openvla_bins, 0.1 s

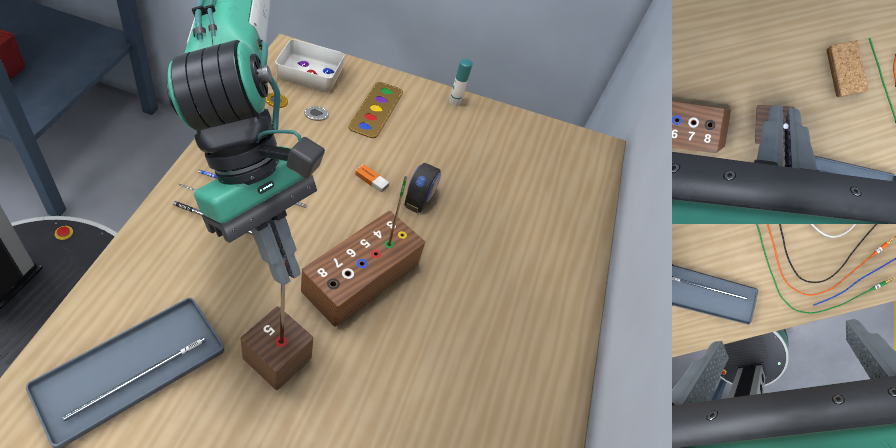R -337 134 442, -8 61 79, -46 68 -57, 110. L -56 49 653, 25 84 47, -75 48 -45, 4. Camera 783, 8 -61 -79

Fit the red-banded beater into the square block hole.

128 128 128 128 128 128 255 128 129 130 128 128 128 1
